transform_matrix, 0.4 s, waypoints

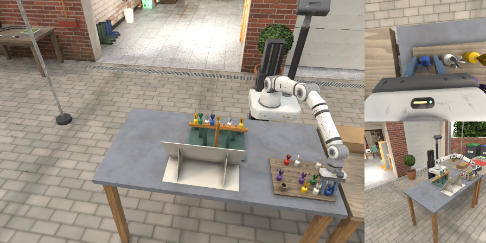R 836 181 33, 36 -2 -93, -5 -100 0, 42. Base. Camera 1704 -461 1126, -78 -10 -62, -12 99 -1
matrix: 0.933 -0.046 0.356 0.836 -0.044 -0.999 -0.015 0.181 0.356 -0.001 -0.934 0.033; gripper: 0.042
base: 0.000 0.000 0.000

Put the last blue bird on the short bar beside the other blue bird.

matrix: 0.934 -0.046 0.355 0.836 -0.044 -0.999 -0.015 0.181 0.356 -0.002 -0.935 0.034; gripper: 0.020
